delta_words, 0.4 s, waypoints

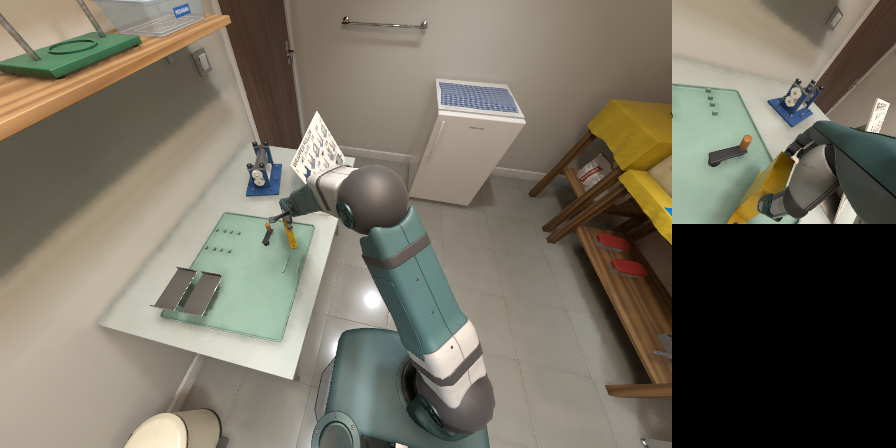R -187 675 521, -15 99 -6, -38 0 93, 37, tips 15 10 125, 15 81 126, 7 44 67. Base. Camera 803, 0 80 60, 100 0 0

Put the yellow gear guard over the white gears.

R left 2 near 1 tipaway 5 ccw 15 tipright 9 close 15t498506500i500495500m500500500 B500500500
